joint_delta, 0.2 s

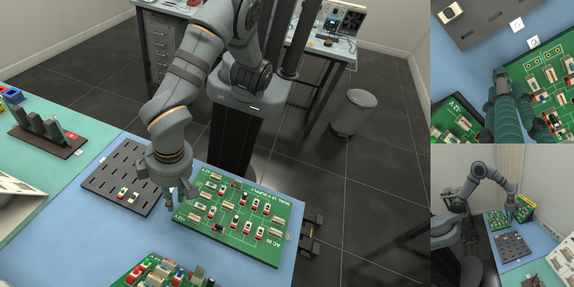R joints -28 37 32 100 -14 55 53, 573 12 884, 0 0 -100, -98 -22 0, 26. Torso joints 709. Base. Camera 843 193 1466, -65 -20 -73, -39 92 9

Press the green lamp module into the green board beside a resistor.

R512541512474494516667500 B500500500
